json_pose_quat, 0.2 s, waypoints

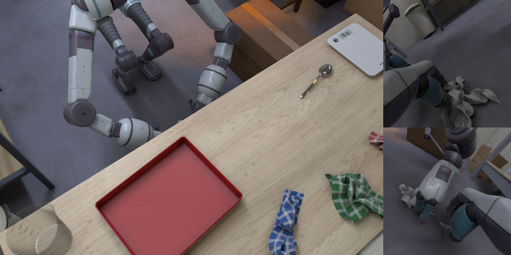R 665 -66 64, -1 1 -100, 21 98 0, 33, tips 21 32 153, 30 85 154, 6 85 155. L 580 -17 20, 0 0 -100, -1 100 0, 0, tips 19 -56 150, 27 -72 154, 6 -79 152. Base. Camera 1401 -523 1790, -41 29 -87, 58 82 0
{"right": {"position": [0.665, -0.066, 0.064], "rotation": [0.003, -0.104, -0.995, -0.003], "gripper": 0.033, "thumb": [0.021, 0.032, 0.153], "index": [0.030, 0.085, 0.154], "middle": [0.006, 0.085, 0.155]}, "left": {"position": [0.580, -0.017, 0.020], "rotation": [0.002, 0.005, -1.000, 0.001], "gripper": 0.000, "thumb": [0.019, -0.056, 0.150], "index": [0.027, -0.072, 0.154], "middle": [0.006, -0.079, 0.152]}, "base": [0.000, 0.000, 0.000]}

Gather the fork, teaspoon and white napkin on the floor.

{"right": {"position": [0.662, -0.060, 0.030], "rotation": [0.001, -0.107, -0.994, -0.004], "gripper": 0.034, "thumb": [0.021, 0.031, 0.153], "index": [0.030, 0.085, 0.155], "middle": [0.006, 0.084, 0.154]}, "left": {"position": [0.581, -0.015, 0.015], "rotation": [-0.001, 0.007, -1.000, -0.002], "thumb": [0.025, -0.079, 0.139], "index": [0.029, -0.050, 0.145], "middle": [0.006, -0.075, 0.151]}, "base": [0.000, 0.000, 0.001]}
